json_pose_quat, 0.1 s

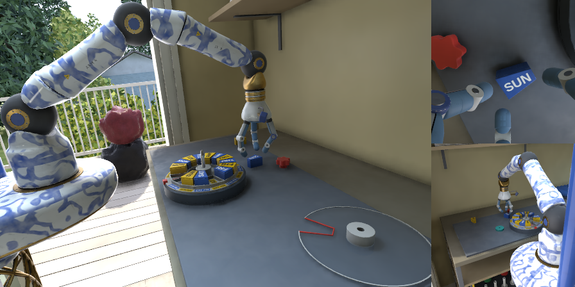R 591 -247 64, 0 0 -100, -43 90 0, 48, tips 0 -21 146, 46 27 146, -19 10 146. Base. Camera 44 -768 318, 57 77 -29, 78 -62 -10
{"arm": {"position": [0.591, -0.247, 0.064], "rotation": [0.002, 0.219, -0.976, 0.001], "gripper": 0.048, "thumb": [0.000, -0.021, 0.146], "index": [0.046, 0.027, 0.146], "middle": [-0.019, 0.010, 0.146]}, "base": [0.000, 0.000, 0.000]}

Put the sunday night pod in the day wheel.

{"arm": {"position": [0.590, -0.248, 0.061], "rotation": [0.001, 0.217, -0.976, 0.001], "thumb": [0.000, -0.022, 0.146]}}
